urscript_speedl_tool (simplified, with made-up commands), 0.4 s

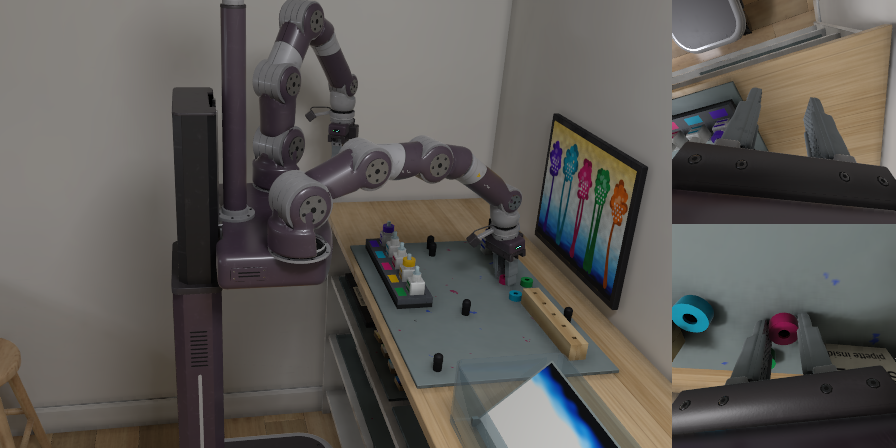R 465 872 1728, 15 98 8, -49 0 87, 30. L 39 694 2038, 0 100 0, 28 0 96, 46. Base. Camera 898, 2 40 92, 100 -4 0

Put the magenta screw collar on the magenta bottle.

right: speedl(in_tool([-0.019, 0.001, -0.113, 0.00, 0.00, -0.01]), a=5)
right: rq_move(254)
left: speedl(in_tool([0.000, 0.000, 0.000, 0.00, 0.00, 0.00]), a=5)
left: rq_move(129)
set_base([0.000, 0.000, 0.000])
